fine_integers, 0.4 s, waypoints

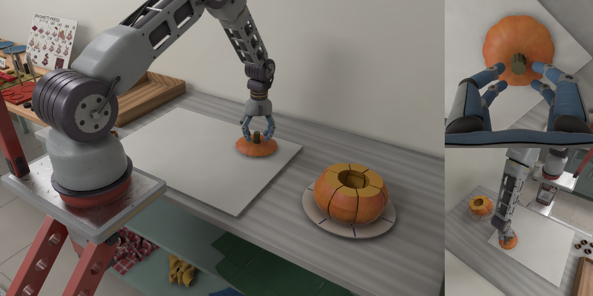R 823 -67 71, 0 0 -100, 59 -81 0, 44, tips 18 -30 147, 18 30 146, -18 30 147, -18 -30 147. Base. Camera -193 -627 751, 69 49 -54, 57 -82 -2
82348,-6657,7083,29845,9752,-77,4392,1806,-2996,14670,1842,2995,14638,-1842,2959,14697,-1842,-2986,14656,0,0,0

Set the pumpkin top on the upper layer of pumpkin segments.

82349,-6657,6183,29707,9702,59,1432,1806,-1599,14670,1842,1305,14643,-1842,1738,14702,-1842,-1336,14659,-3,-42,2
